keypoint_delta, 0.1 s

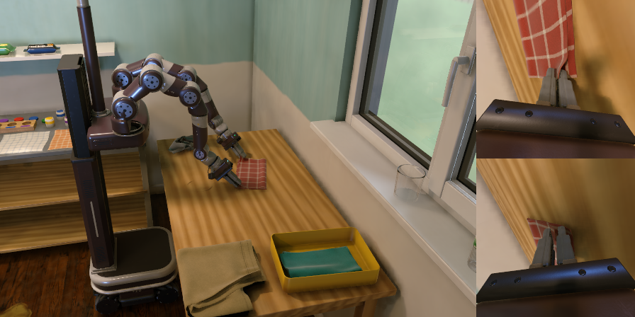R 7 1046 1648, 72 69 -6, -69 72 3, 11. L 34 1050 1909, 63 69 -36, -60 72 34, 7. Base. Camera 1074, 1 49 87, 100 -1 0

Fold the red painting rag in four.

R500498500503497500496504501 L499498499494507504505494498 B500500500
